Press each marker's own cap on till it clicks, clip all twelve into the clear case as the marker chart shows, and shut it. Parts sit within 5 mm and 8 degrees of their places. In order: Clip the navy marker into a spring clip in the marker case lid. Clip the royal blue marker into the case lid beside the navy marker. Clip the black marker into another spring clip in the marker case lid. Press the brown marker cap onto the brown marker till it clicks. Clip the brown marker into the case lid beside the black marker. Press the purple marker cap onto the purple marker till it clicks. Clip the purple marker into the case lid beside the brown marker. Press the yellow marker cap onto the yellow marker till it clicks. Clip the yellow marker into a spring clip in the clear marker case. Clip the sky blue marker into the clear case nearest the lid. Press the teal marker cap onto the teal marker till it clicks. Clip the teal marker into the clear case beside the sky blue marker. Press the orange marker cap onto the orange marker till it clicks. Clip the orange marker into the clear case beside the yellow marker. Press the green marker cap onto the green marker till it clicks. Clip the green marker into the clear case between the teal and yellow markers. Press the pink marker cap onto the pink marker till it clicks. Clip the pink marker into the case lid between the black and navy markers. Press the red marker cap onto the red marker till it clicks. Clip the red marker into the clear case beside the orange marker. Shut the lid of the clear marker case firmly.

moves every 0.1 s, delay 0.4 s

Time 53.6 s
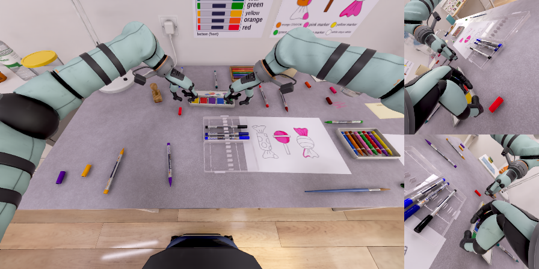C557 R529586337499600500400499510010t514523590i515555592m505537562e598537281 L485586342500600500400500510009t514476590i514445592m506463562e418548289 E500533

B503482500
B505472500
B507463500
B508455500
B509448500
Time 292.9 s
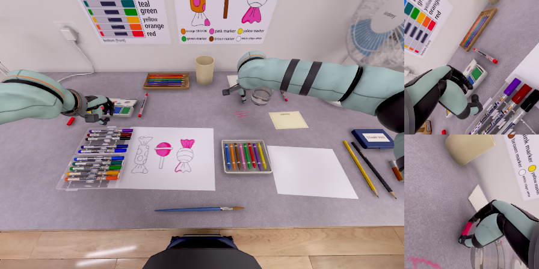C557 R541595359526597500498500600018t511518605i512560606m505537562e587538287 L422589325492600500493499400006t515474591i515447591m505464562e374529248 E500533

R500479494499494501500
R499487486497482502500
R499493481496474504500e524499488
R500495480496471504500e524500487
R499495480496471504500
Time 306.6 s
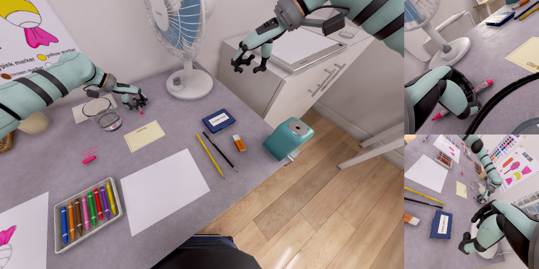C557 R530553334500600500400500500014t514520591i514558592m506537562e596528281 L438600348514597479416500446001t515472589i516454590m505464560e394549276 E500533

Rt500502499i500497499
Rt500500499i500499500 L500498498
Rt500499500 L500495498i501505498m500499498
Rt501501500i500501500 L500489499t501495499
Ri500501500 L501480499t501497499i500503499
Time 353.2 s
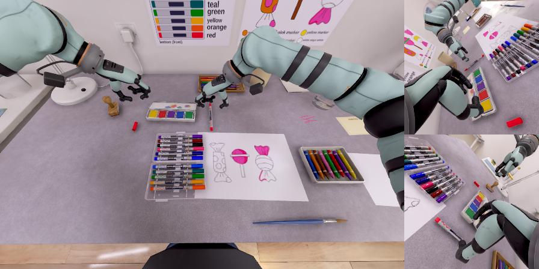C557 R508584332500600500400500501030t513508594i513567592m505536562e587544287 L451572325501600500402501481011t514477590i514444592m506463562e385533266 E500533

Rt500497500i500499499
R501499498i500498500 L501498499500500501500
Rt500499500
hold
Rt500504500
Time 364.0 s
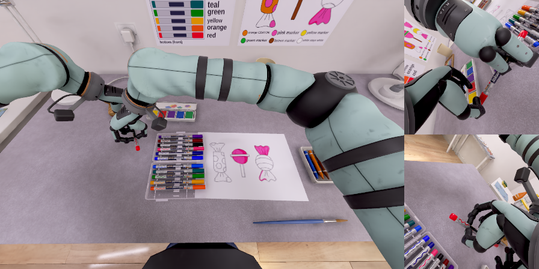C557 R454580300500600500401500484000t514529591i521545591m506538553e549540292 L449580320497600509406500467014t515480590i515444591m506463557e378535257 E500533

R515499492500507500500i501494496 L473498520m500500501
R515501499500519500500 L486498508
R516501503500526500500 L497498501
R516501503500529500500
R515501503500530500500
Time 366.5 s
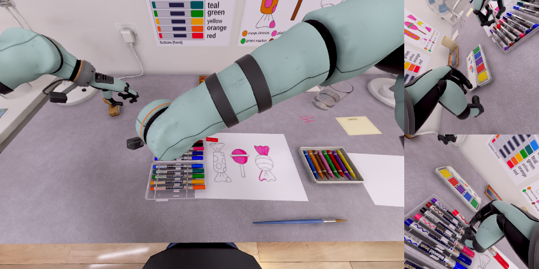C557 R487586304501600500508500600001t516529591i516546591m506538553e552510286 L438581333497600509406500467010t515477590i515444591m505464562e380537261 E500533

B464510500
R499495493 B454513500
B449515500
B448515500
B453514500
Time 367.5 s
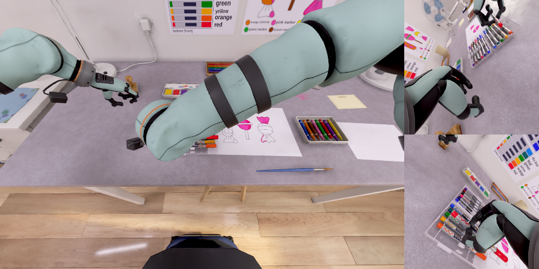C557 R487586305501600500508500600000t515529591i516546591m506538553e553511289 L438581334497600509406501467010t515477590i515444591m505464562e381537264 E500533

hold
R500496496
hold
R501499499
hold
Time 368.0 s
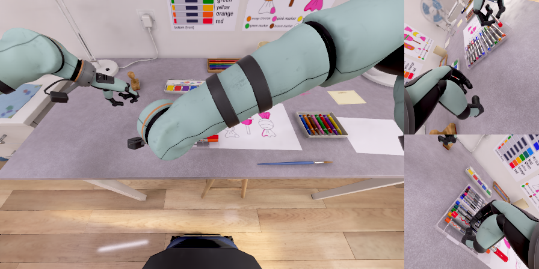C557 R487587304500600500508500600000t515529591i516546592m506538553e552510285 L438581333497600508406500467010t515477590i515444591m505464562e380537260 E500533

hold
hold
R502505498500496504500
R504512498500492507500
R504515499500494506500
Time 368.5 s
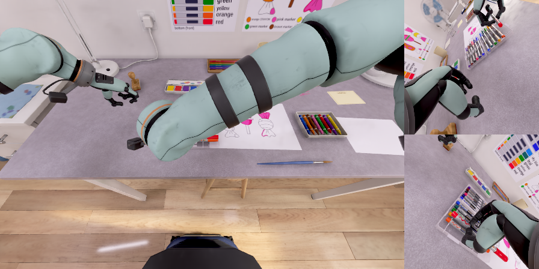C557 R487587304501600500508500600000t515529591i516546592m506538553e552510286 L438581334497600509406500467010t515477590i515444591m505464562e380537261 E500533

R502514499
R500510498
R500506498
hold
hold
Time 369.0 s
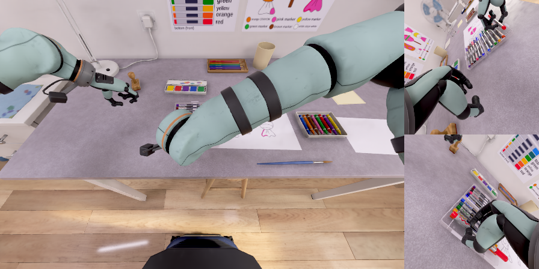C557 R487592304493600500500500600000t515529591i516546592m506538553e558516288 L438581333497600509406500467010t515477590i515444591m505464562e380537260 E500533

hold
hold
Rt501505498i501495497
Rt500502499i500498499
Rt500499500i500501500
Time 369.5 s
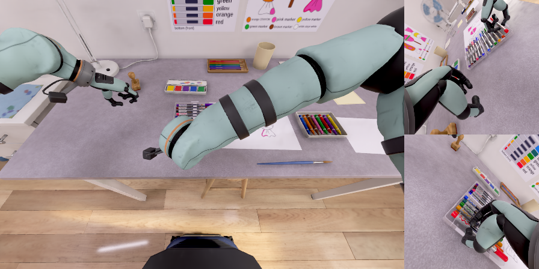C557 R487595304493600500500500600000t515529591i516546592m506538553e557518289 L438581333497600509406500467010t515477590i515444591m505464562e380537260 E500533

Rt500498500i500501500
Rt500498500i500502500
Rt500498500i500502500
Rt500497500i499504500
Rt500498500i499504500m500499503
Rt500499500m500500505
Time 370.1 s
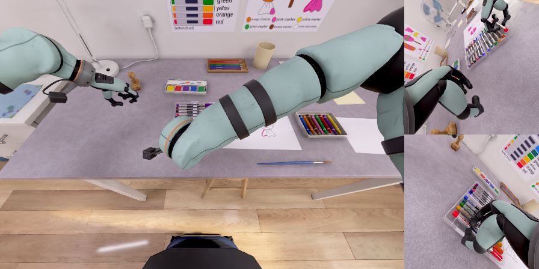C557 R487595304493600500500500600003t515527591i515548592m506538553e557518289 L438581333497600509406500467010t515477590i515444591m505464562e380537260 E500533

Rt500501500i500502500m500500505
Rm500500505
R503496498m500499504
R505493496m500499504
R509494494
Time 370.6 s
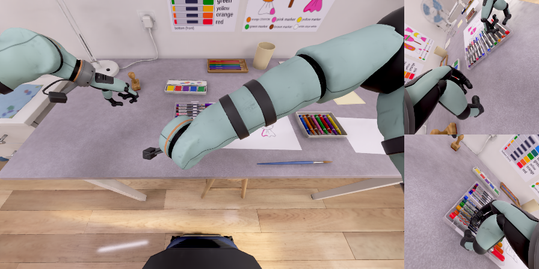C557 R487595304493600500500500600007t514525591i515552592m506537555e557518289 L438581333497600509406500467010t515477590i515444591m505464562e380537261 E500533

R512497492
R514499492
R513499492
R508501495
R503504497
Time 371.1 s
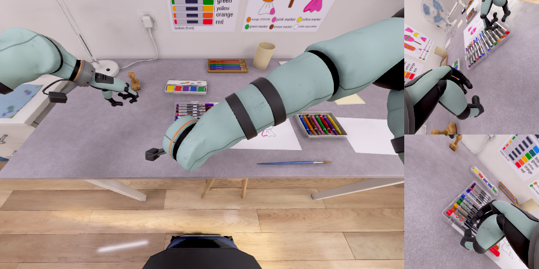C557 R489593303493600500500500600006t515526591i515553592m506536562e559517289 L438581333497600509406500467010t515477590i515444591m505464562e380537261 E500533

R501505498
R501504499
hold
hold
hold
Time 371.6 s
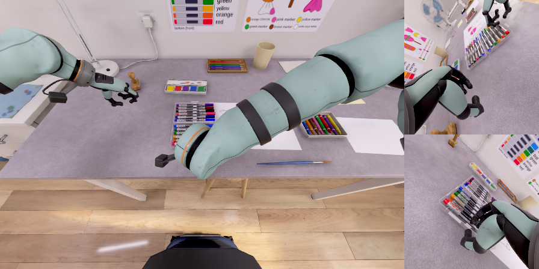C557 R494595300493600500500500600006t515526591i515553592m506536562e563517288 L438581334497600509406500467010t515477590i515444591m505464562e380537261 E500533

Lt503499501i499497502m500500501
Lt521489502i499485507m500500512
Lt536473496i501457504m498476538
Ri499501500 Lt537458484i506448495m498432537
Lt520451473i506453484m499414514
Lt501458472i507474484m501432490
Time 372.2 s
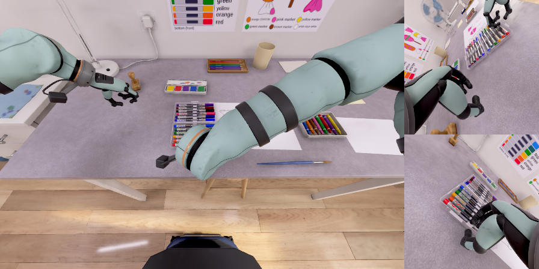C557 R494596300493600500500500600006t515526591i515553591m506536562e562517289 L438581334497600509406500467010t516476591i514443593m505464563e380537261 E500533

Lt490473482i504490492m501468484
Lt490488493i502501501m500492493
Lt495504504i496520516m499516509
Ri500500501 Lt494518511i492547524m499556512
Lt487530511i494568518m501581486
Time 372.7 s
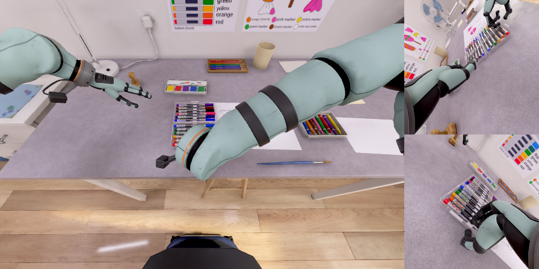C557 R494596300493600500500500600006t515526591i515553591m506536562e562518289 L438581334497600509406500467028t558426570i519384586m503385598e380537261 E500533

Lt477538503i497558507m502567465
Lt475534496i500534499m502534463
Lt482523494
Lt490509496
Lt497503498i500503499m500500495
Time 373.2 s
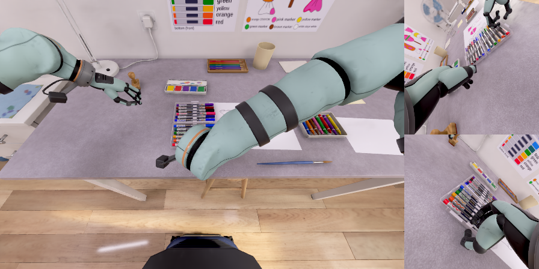C557 R494596300493600500500500600006t515526591i515553592m506536562e562517289 L438581334497600509406500467000t540434574i514434608m503446595e380537261 E500533

R501496499 Lt498502499i500504499
R501489499
R500483499
R500481499i500500499
R501477499
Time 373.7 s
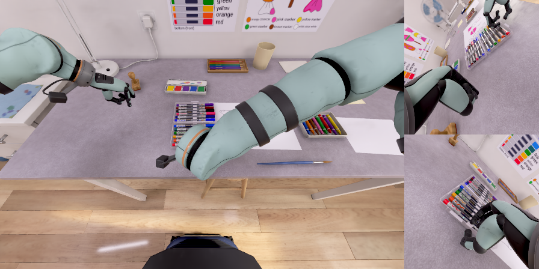C557 R494596300493600500500500600006t515526591i515553592m506536562e562517289 L438581334497600509406500467000t519461568i514457605m505463564e380537261 E500533

R501471499
R501474499
R501486499
hold
hold
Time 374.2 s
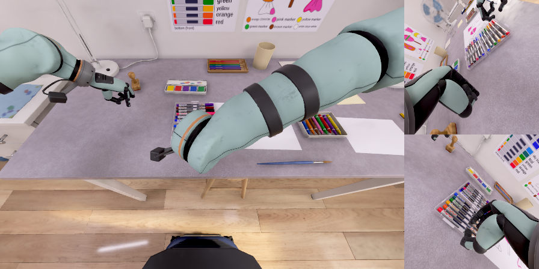C557 R494586300493600500500500600006t515526591i515553591m506536562e564512286 L438581333497600509406500467000t518463568i514459605m505463562e380537260 E500533

hold
hold
Ri500500501
Rt510505501i499506504m499500505
Rt529518499i497531508m498509527
Rt538533490i500549501m497545543
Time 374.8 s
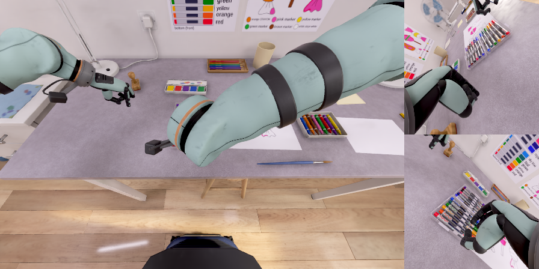C557 R494581300493600500500500600006t515526591i515553591m506536562e566508284 L438581334497600509406500467000t518463568i514459605m505463562e380537260 E500533

Rt531544478i505552490m498582525
Rt509547470i509536485m500584497
Rt492535476i507520486
Rt490518486i505506496m501512492
Rt494503500i499493507m500497502
Rt498488508i494466521m499459516
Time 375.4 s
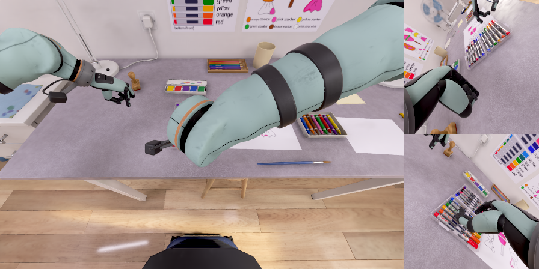C557 R494581300493600500500500600015t547546589i513591599m503557600e566508284 L438581334497600509406500467000t518463568i514459605m505463562e380537261 E500533

Rt492476512i493441522m500425499
Rt482465508i495438512m502423473
Rt474463498i499453501m503451458
Rt478472494
Rt487485496i501490498
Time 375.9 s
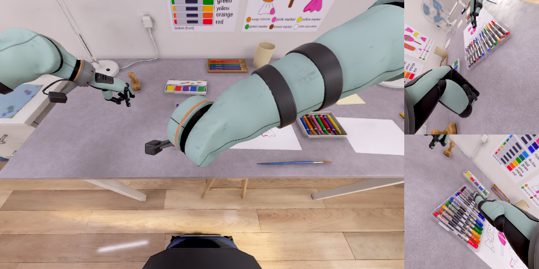C557 R494581300493600500500500600014t548584565i519607594m503614598e566508284 L438581334497600509406500467000t518463568i514459605m505463562e380537261 E500533

Rt495494498m500499496
R502499502t499498499i500498499 L503499500500498500500
R508499518500500502500t499498499m500500499 L511499507498489497500
R514500535500499504500 L520499515496478494500
R517500543500499504500t498498500i500498500 L524499519496474494500
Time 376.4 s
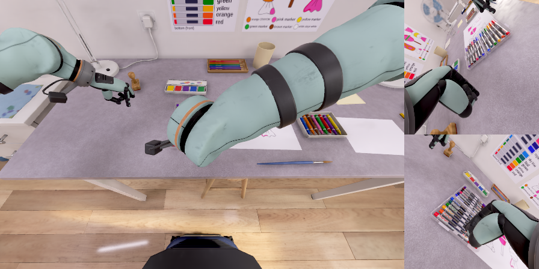C557 R494581300493600500500500600000t521541569i514543605m505537564e566508284 L438581334497600509406500467000t518463568i514459605m505463562e380537261 E500533

R518500544500500504500 L524500518496473494500
R517500543501500504500 L524499517496473493500
R517499543501499505500i500501500 L524499517496473493500
R517499543501499505500i500501500 L523499518496473493500
R517500544501500504500 L523499518496473493500
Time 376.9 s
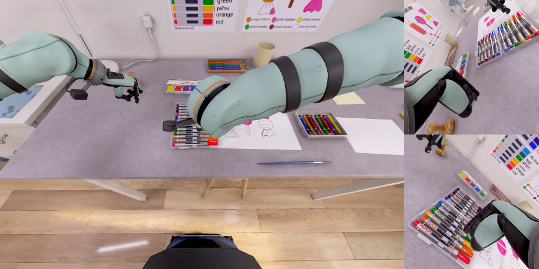C557 R498581311490599499499501600000t519538567i514541604m505537563e575514285 L444581338501600504416503447000t518463568i514459605m505463562e384537265 E500533

R516500544501500504500i500499500 L524500517496473493500
R517500543500500505500i500498500 L524500517496473494500e526496520
R517499543501500505500i500499500 L523499517496473494500
R515499540501499504500i500501500 L522499516496475494500
R509499524501499503500e493508504 L514499509498484496500
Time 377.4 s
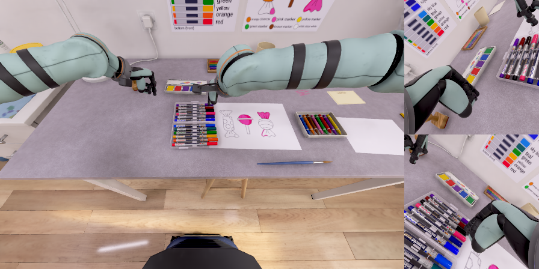C557 R507582338482598499498501600000t518537568i515540604m505537563e584523286 L458582349515599499458505409000t518463568i514459605m505463562e392536273 E500533

Re496502502
hold
Ri500501500
hold
Ri500501500
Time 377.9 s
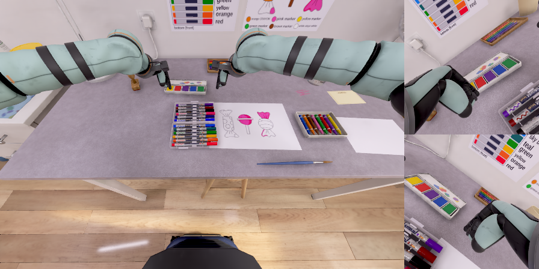C557 R515583359474597498497501600000t518537568i515539604m505537563e583530287 L469583358526597500502500400000t518463568i514459605m505463562e404534282 E500533

R499499499i499503501
Rt500501500 L500498499
Ri499504501
Ri500501500
Ri500501500
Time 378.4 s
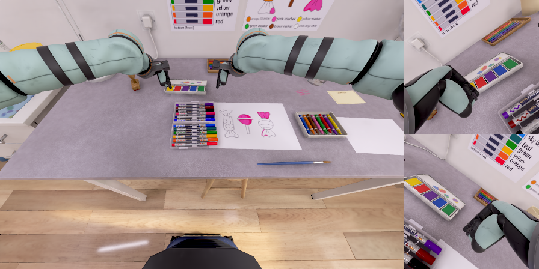C557 R515583359474597499497500600000t517536568i515537604m505537563e584530287 L469582358526597501502500400000t518463568i514459605m505463562e404534282 E500533

hold
Ri500501500 B496500500
B484499500
B472499500
Ri500501500 B468499499
B476499499
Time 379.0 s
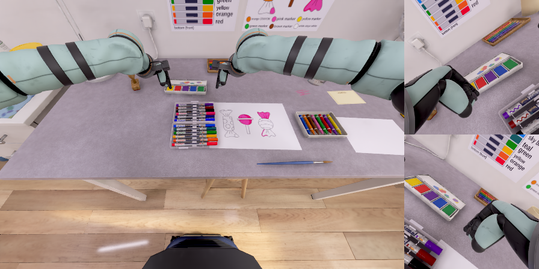C557 R515583359474597499497500600000t517537568i515538604m505537563e584530287 L469582358526597501502500400000t518463568i514459605m505463562e404533282 E500533

B490500500
Ri500501500
L500506506
hold
hold
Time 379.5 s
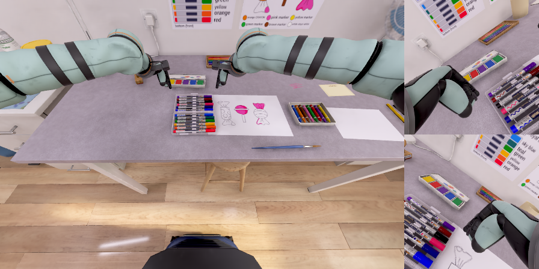C556 R515582360474597500497499600000t517537568i515537604m505537563e584530290 L469581359526597502502501400000t518463568i514459605m505463562e404534285 E500533

hold
Ri499500500
hold
Ri500501501
Ri500502501
